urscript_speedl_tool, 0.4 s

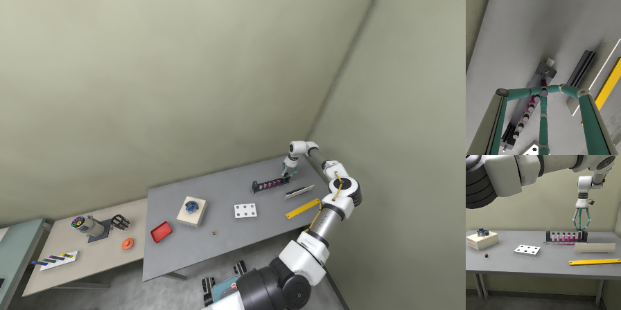R 372 945 632, 0 100 0, 26 0 -97, 12, tips 0 -10 198, 12 7 199, -11 7 199. Base. Camera 1061, 0 75 66, 100 1 0

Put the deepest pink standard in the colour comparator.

speedl(in_tool([0.000, -0.002, 0.052, 0.00, 0.00, 0.00]), a=5)
rq_move(255)
set_thumb([0.000, 0.000, 0.000])
set_index([0.000, 0.000, 0.000])
set_middle([0.000, 0.000, 0.000])
set_base([0.000, 0.000, 0.000])
